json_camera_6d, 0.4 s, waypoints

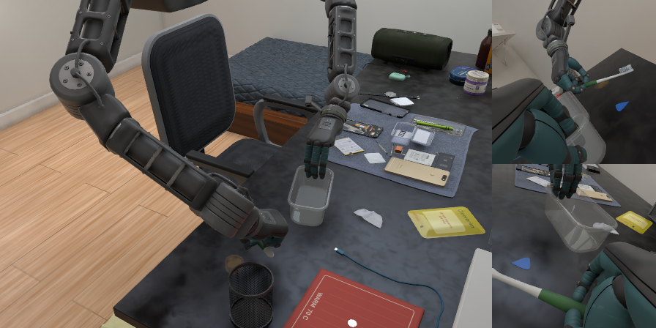R 30 169 992, -11 67 74, 88 -28 39, 3, tips 18 34 106, 19 57 108, 6 45 63, -11 43 56. L 161 20 1138, -13 96 24, 41 -17 90, 0, tips 16 -39 124, 20 -54 125, 4 -51 125, -12 -50 122. Base. Camera 1467, -2 -84 -54
{"right": {"position": [0.030, 0.169, 0.992], "rotation": [-0.466, -0.690, 0.554, 0.877, -0.280, 0.389], "gripper": 0.003, "thumb": [0.018, 0.034, 0.106], "index": [0.019, 0.057, 0.108], "middle": [0.006, 0.045, 0.063], "ring": [-0.011, 0.043, 0.056]}, "left": {"position": [0.161, 0.020, 1.138], "rotation": [-0.904, -0.210, 0.372, 0.408, -0.166, 0.898], "gripper": 0.000, "thumb": [0.016, -0.039, 0.124], "index": [0.020, -0.054, 0.125], "middle": [0.004, -0.051, 0.125], "ring": [-0.012, -0.050, 0.122]}, "base": [0.000, 0.000, 0.000]}

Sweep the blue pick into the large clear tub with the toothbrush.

{"right": {"position": [0.029, 0.157, 0.985], "rotation": [-0.474, -0.688, 0.550, 0.873, -0.285, 0.396], "gripper": 0.000, "thumb": [0.018, 0.036, 0.104], "index": [0.019, 0.053, 0.106], "middle": [0.006, 0.045, 0.063], "ring": [-0.011, 0.043, 0.057]}, "left": {"position": [0.162, 0.012, 1.134], "rotation": [-0.904, -0.211, 0.372, 0.408, -0.165, 0.898], "gripper": 0.000, "thumb": [0.017, -0.055, 0.118], "index": [0.020, -0.045, 0.122], "middle": [0.004, -0.047, 0.123], "ring": [-0.012, -0.048, 0.121]}, "base": [0.000, 0.000, 0.000]}
